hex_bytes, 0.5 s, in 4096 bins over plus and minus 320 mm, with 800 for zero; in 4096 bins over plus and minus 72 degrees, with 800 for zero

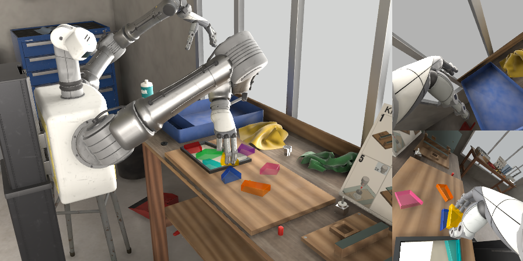R 81 599 1188, -1 100 0, 8 0 -100, 51, tips 13 16 134, 26 85 135, 7 81 135, -11 47 60. L 8 356 1744, 0 100 0, -90 0 -44, 104, tips 9 10 133, 25 -112 135, 6 -113 135, -11 -113 131. Camera 688, -2 39 92, 100 4 0

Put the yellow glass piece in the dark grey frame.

73A4838178057EF666A588008008008078058028008008008008008007FB802801800800800000800800800800800800800800800800800800
